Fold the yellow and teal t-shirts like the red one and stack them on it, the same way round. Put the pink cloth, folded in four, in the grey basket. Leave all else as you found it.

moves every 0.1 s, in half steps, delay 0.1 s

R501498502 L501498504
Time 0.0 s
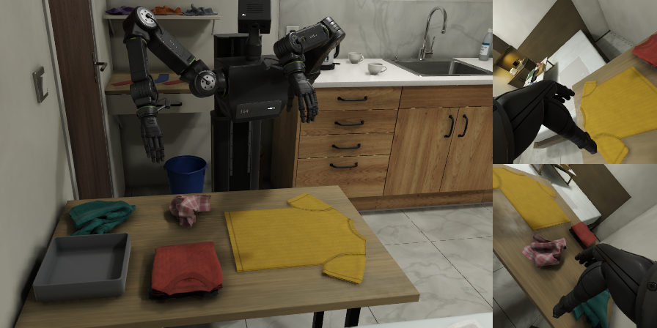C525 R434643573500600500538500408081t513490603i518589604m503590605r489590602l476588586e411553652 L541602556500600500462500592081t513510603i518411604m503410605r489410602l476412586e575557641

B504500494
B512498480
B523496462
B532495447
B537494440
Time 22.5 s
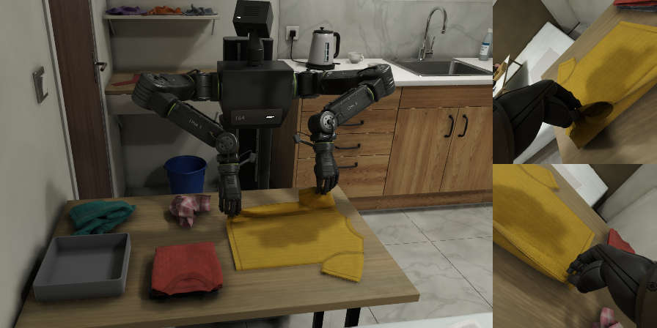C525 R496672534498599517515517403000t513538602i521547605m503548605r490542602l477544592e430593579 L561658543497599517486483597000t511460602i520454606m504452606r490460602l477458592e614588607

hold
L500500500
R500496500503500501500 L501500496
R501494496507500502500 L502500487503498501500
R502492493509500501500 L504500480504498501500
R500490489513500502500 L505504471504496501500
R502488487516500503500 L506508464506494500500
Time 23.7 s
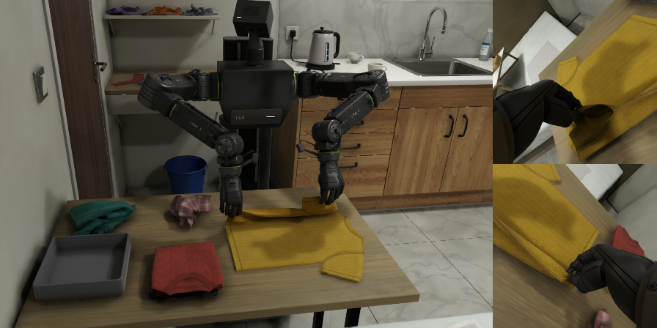C525 R496670530495594533514534407000t513538602i521547605m503548605r490542602l477544592e435593577 L562661533495597524481476595000t512459602i520454606m504452606r490460602l477458592e608592601

R503510478527500503500 L509534459510492503500
R504514480525500504500 L508538463509492501500
R503518484523500505500 L506540468507492502500
R502520489520500504500 L505542473507492502500
R501522491518500502500 L504540480505494502500
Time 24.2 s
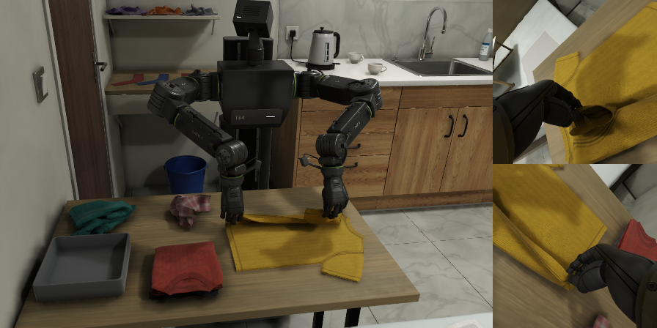C525 R497672526492587549513550414000t513538602i521547605m503548605r490542602l477544592e443598574 L564668525492595530476469592000t512459602i520454606m504452606r490460602l477459592e602598596

R502520495515500501500 L503536484504494501500
R501518497513500502500 L503532490
R500514500 L502524493
R500510500505500502500 L501516497500498500500
R501504502503500501500 L500508500
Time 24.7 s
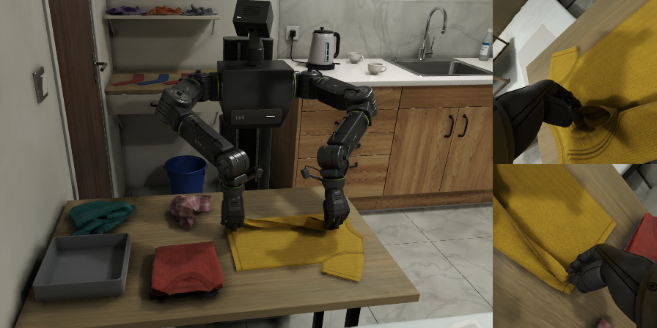C525 R497676525492582557512558419000t513538602i521547605m503548605r490542602l477544592e448603572 L564675522491594532474466590000t512459602i520454606m504452606r490460602l477459592e598604593

hold
hold
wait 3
R499502509 L498502507
R496506514 L500504511e497498497
R496506514t503517491i496488495m501493497r500501500l500502500 L500504511t504484492i496513494m500508496r500498500l499498500
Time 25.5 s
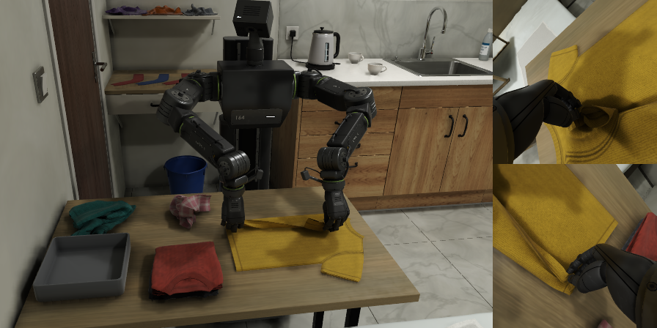C525 R497676525491581558512559420000t513538602i521547605m503548605r490542602l477544592e449604572 L564676522490594532473466590000t512459602i520454606m504452606r490460602l477459592e597605593

Rt501504499i497495498m500497499r500504500l500504500 L499502509t502498499i497505498m499504498r500495500l499496500
Rt500494502i498500500m500499500r500506500l500504500 Lt501508502i498499499m499501499r500494500l500494500
Rt501493502l500504500 Lt503510503m500500499r500494500l500495500
Rt501493502 Lt503511503i500499499l500495500
Rt501493501i499502500m500503500r500503500l500505500 Lt502510502i500497500m500498500r500496500l500495500
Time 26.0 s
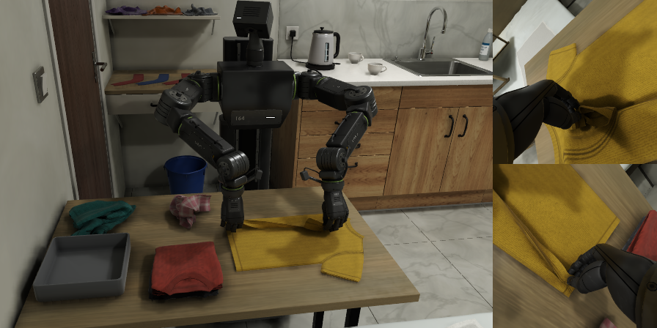C525 R497677526491581558512559420002t512534604i518548605m503547605r490547602l477548592e448604572 L564677523490594532473467590000t511465603i518453605m503453605r490454602l477453592e598604593

Rt500496500 Lt500505500m500497500r500497500l500496500
Rt500498500i500502500 Lt500501500
Lm500499500
Rt500498500i500503500m500503500r500503500l500502500 Lt500501500i500497500m500497500r500497500l500497500
hold
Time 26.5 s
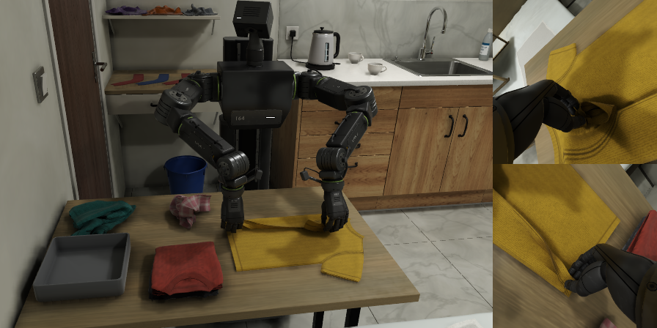C525 R497677526491581558512559420010t513528604i518550605m503550605r490550602l477553592e448604572 L564677523490594532473466590010t513472605i518450605m504450605r490450602l477448592e598604593

hold
hold
Rt500497500i500503500m500503500r500503500l500503500 Lt500503500i500498500m500498500r500497500l500497500
Rm500502500 Li500498500m500498500
hold
hold
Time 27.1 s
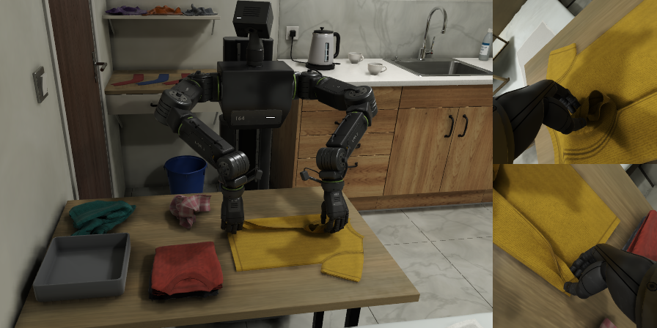C525 R497677526491581558512559420019t513524604i517555605m503555605r490555602l477557592e448604572 L564677523490594532473466590018t513476605i518446605m503445605r490445602l477443592e598604593

Rt500497500i500503500m500503500r500503500l500503500 Lt500502500i500497500m500497500r500498500l500498500
R499496503e508498497 Lt500502500r500497500l500497500
Rt500498500e508498497 Lt500502500
Ll500499500
Lt500501500i500499500m500499500
R501498502 L501498502
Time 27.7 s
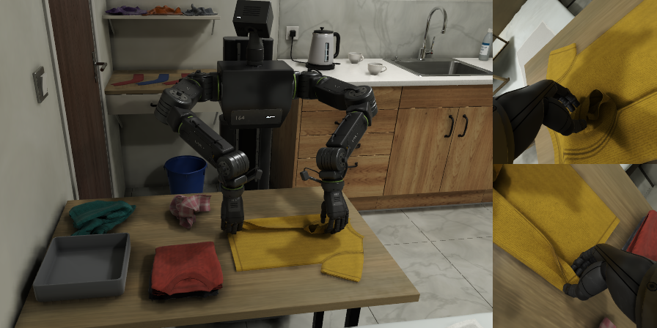C525 R497677526491581558512559420024t513521604i517558605m503558605r490558602l477560592e448603572 L564677523490594532473466590024t513479605i518442605m503442605r490442602l477440592e598604593

R501498497497500499500t500499500i500501500m500501500r500501500l500501500 L500498500t500502500i500498500m500498500r500499500l500498500
R502500493493500498500 L501496497497502499500i500499500
R502500487489500498500t500497500i500502500m500502500r500502500l500503500 L501494496496504499500t500503500i500498500m500498500r500497500l500497500
R504502482484500497500 L501492496493504498500i500498500m500498500
R504500475480500496500t500497500i500502500m500502500r500502500 L500488494490506497500t500503500i500498500m500498500l500498500
R503498473475500496500 L501484491486506496500i500498500m500498500r500498500l500498500
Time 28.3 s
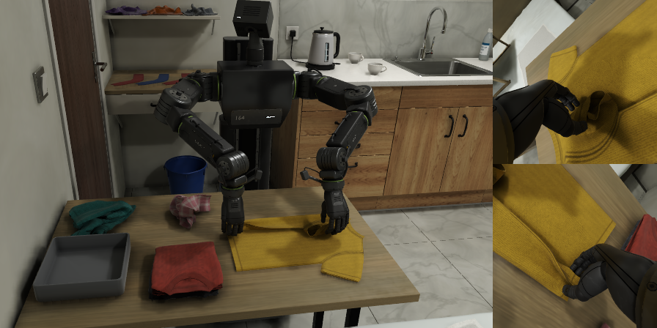C525 R497677524492584553513554417029t512519604i517560605m503560605r490560602l477562592e448603572 L564676522492595530475469592029t512482605i518440605m503440605r490439602l477437592e598604593

R503494473471500497500t500498500i500502500m500502500r500502500l500501500 L501480491486508496500t500502500i500498500
R503488473471500495500 L501476491484508497500m500499500
R504480475471500495500i500502500m500502500r500502500l500502500e492480503 L501472491484508497500t500501500m500499500r500499500l500499500
R505472477471500495500t500499500 L501466491484508497500
R504466480469500496500t500499500 L502464493484508497500t500501500i500499500m500499500r500499500l500499500
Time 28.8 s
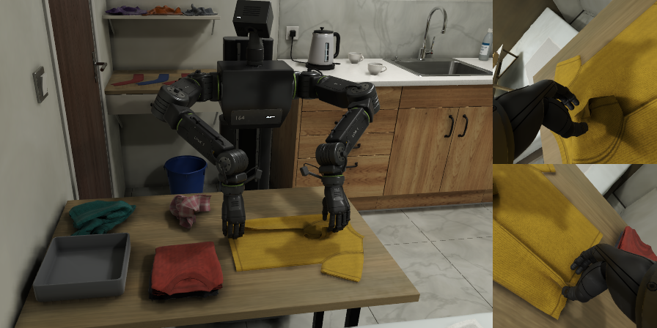C525 R498676517494593537514537408033t512517604i517562605m503562605r490563602l477564592e446601573 L564672519495598521479478595034t512484605i518438605m503438605r490437602l477435592e599601594

R504462482471500495500 L502460493484508497500
R502460487473500495500t500499500i500501500m500501500r500501500l500501500 L501460496484508497500
R500464489477500495500 L501464496487508498500
R502466493482500496500 L501468497489506498500
R501474496487500498500 L499474498
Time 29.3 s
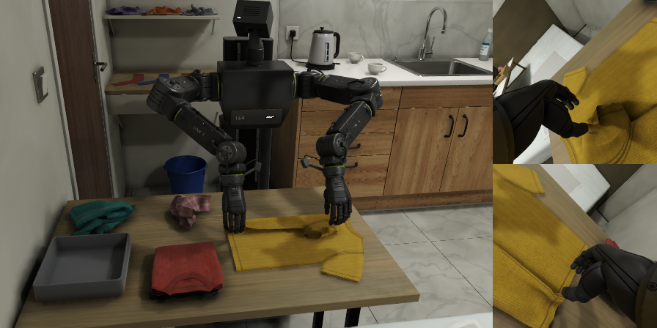C525 R499669513497598519515519403036t512516604i517564605m503563605r490564602l477565592e442596574 L565665517498599511484489598035t512484605i518437605m503437605r490436602l477435592e602598596

R501480497491500499500 L500482500496502499500
L500490500497502499500
hold
hold
hold
L499498504
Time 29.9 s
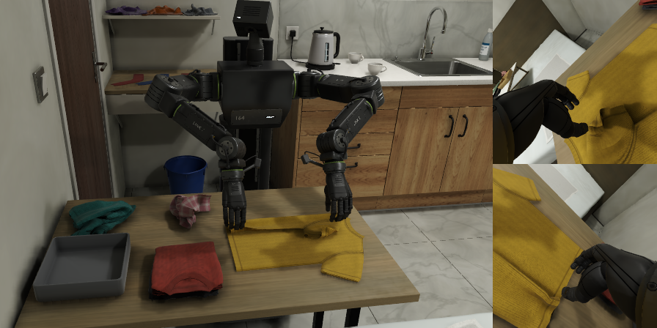C525 R499667512498599514515514402036t512516604i517564605m503564605r490564602l477565592e441594575 L565663517499600509485491599035t512484605i518437605m503437605r490436602l477435592e603596597

L498500507t500499500i500501500m500501500r500501500l500501500
L496502512t501495499i500502500
L495504517t500497500m500502500r500502500l500503500
L493506522t500495499m500501500r500503500
L492510526t501489498i500506499m500503499r500505500l500505500e503496501
L491516529t500498500i500504500m500504500
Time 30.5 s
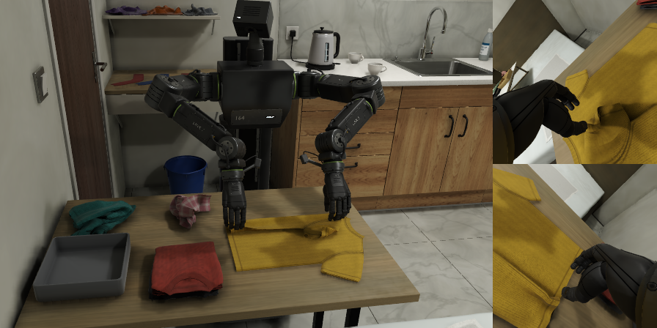C525 R499667512498599514515515402036t512516604i517564605m503564605r490564602l477565592e441594575 L564663519499600509485491599030t513481604i518438605m503438605r490438602l477437592e604596598

L490522531t500495500m500502500r500504500l500504500
L490526531t499503502i500500501
L490528531t500498500i500504500m500504500r500505500l500505500
L491532529498500501500t500498500
L493536528t500495500i500505500m500504500r500505500l500505500
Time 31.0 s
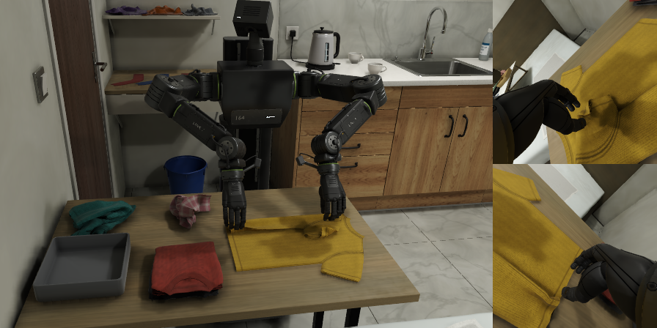C525 R499667512498599514515515402036t512516604i517564605m503564605r490564602l477565592e441594575 L562668524499600508485492599022t513476605i518443605m503442605r490444602l476443592e606596599

L494542525496500499500t500497500i500504500m500505500r500504500l500504500
L495546523494500500500t500497500i500504500r500504500l500503500
L499542509491500499500t500498500i500504500m500505500
L502536493487500498500t500496499m500501500r500501500e494520494
L507524477487500498500t501487496i499507498m500503499
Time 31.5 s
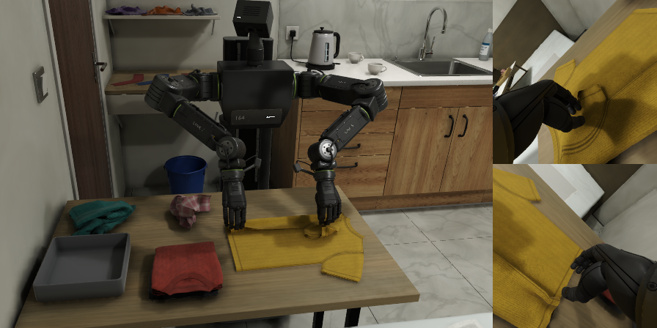C525 R499667512498599514515515402036t512516604i517564605m503564605r490564602l477565592e441594575 L561676528499600505485495599010t513471604i518450605m503449605r490451602l476449592e607600599

L508514463487500498500t500499500i500501500m500501500r500502500l500502500
L512504456489500500500t501493498i500504498m500503499r500505500l500505500
L515502452491500499500t499506502i500498501m500500501r500499500l501500500
L515500452491500499500t500501500i500500501r500503500l501504500
L517500452490500497500t500497499i500502500m500501500
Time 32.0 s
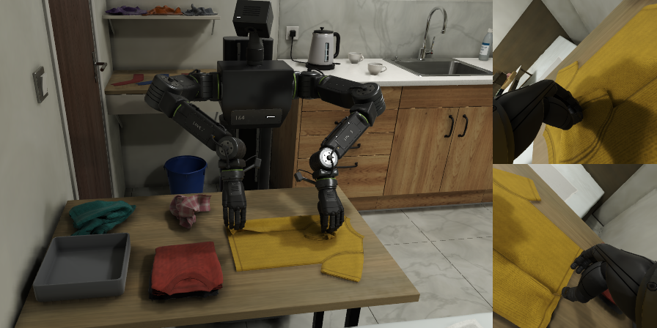C525 R499667512498599514515515402036t512516604i517564605m503564605r490564602l477565592e441594575 L563679521500600498485502599000t513465603i518454604m503452604r490454602l476452592e605603597

L518500449489500498500t500496499r500504500l500504500
L520500448487500498500t500498500i500502499m500501499
L519498451487500498500t500506502i500497501m500499501r500495500l500495500
L519498457487500498500t500508502i500494501m500496501r500493500l500495500e480516490
L513496466489500498500t500507501r500493500l500495500e482508489
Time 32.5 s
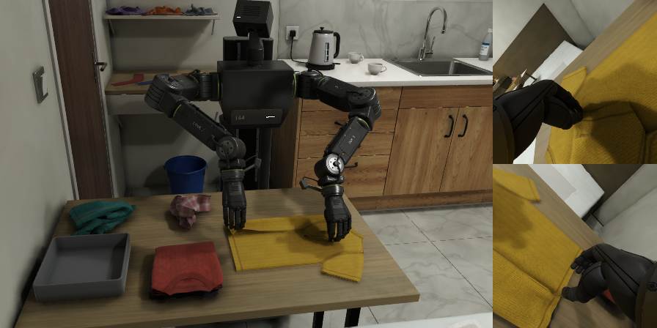C525 R499667512498599514515515402036t512516604i517564605m503564605r490564602l477565592e441594575 L566679510501600491486509599000t513465603i518454605m503452605r490456602l477454592e601606595

L508490474i500497500m500498500l500496500
L504482482t500504500i500496500m500497500r500496500l500494500
L502474487t500502500i500498500m500498500r500498500l500496500
L500468489t500505500i500495500m500495500r500495500l500495500
L499464492t500502500i500498500m500498500r500498500l500498500
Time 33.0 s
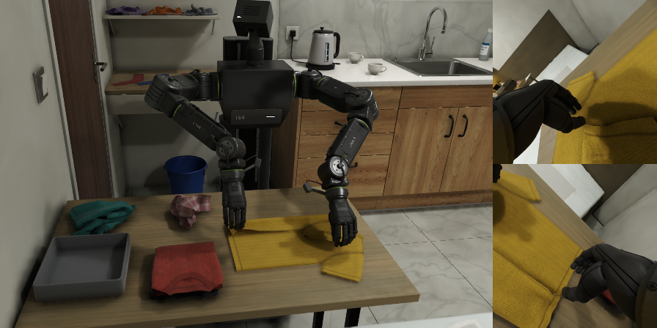C525 R499667512498599514515515402036t512516604i517564605m503564605r490564602l477565592e441593575 L568677504502599486486514598014t513474604i518447606m503448605r490447602l477445592e599606594

L499464496t500504500i500496500m500496500r500496500l500496500
L497468499t500502500i500498500m500498500r500498500l500498500
L498474501t500503500i500498500m500497500r500497500l500497500
L498482501m500499500
Li500499500
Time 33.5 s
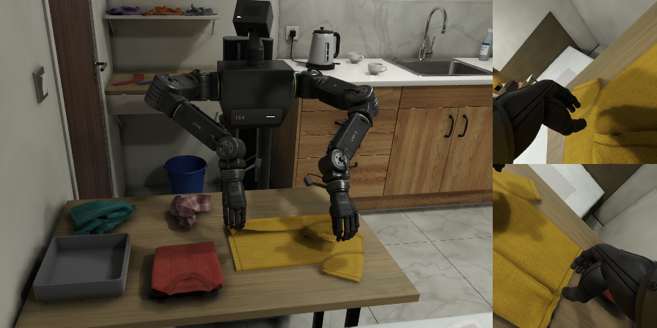C525 R499667512498599514515515402036t512516604i517564605m503564605r490564602l477565592e441594575 L568671503502599486486514598022t513478604i518443606m503443605r490443602l477441592e599604594

hold
hold
hold
L501498504 B503500500
B512500500
B524500500
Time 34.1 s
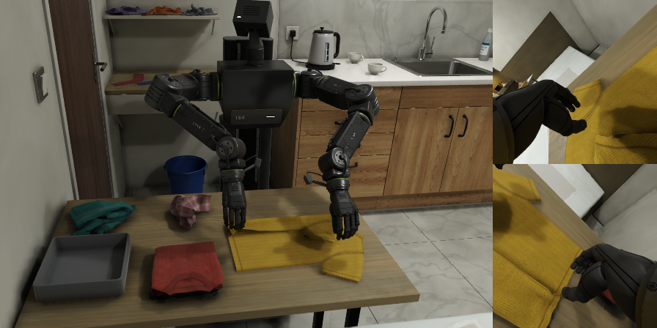C525 R499666512498599514515514402036t512516604i517564605m503564605r490564602l477565592e441594575 L568670503502599486486514598024t513479604i518442606m503442605r490442602l477440592e599603594

R501504496500500500500 B535500500
B541500500
B543499500
B539499500
B531500500
